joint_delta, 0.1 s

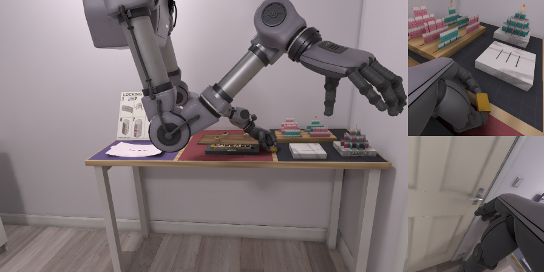R joints 5 0 128 -29 -88 43, 464 -353 354, 32 -3 -95, 60 -76 23, 96, tips 15 -12 123, 26 105 124, 5 106 125, -16 106 122, -40 102 103. L joints 1 16 70 38 -27 31, 495 360 13, 30 -55 -78, -81 -58 10, 16, tips 14 -23 124, 22 -65 125, 5 -43 67, -11 -40 59, -27 -38 54. Torso joints 697. Base. Camera 178 -827 462, 0 96 -29, 100 -2 -6

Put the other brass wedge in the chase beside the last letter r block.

L496501509494496509485t503484496i499515495m500500497r500499498l500499498 B500500500
